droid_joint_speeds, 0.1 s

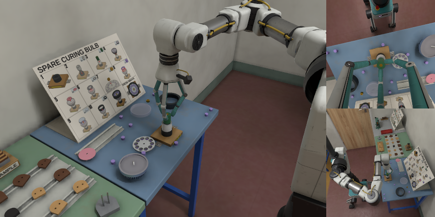R joints 100 43 -91 126 93 -90 35, 493 -99 103, 0 0 -100, 66 75 1, 25, tips 0 -17 200, 16 10 199, -17 10 199. Torso joints 284. Base. Camera 100 528 644, 45 -69 -57, -83 -55 0

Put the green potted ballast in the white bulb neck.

[-0.02, -0.01, -0.01, -0.02, -0.03, 0.01, -0.01, 0.94, 0.000, 0.000, 0.000, 0.000, 0.000, 0.000, 0.000, 0.000, 0.000, 0.000, 0.000, 0.000, 0.00]
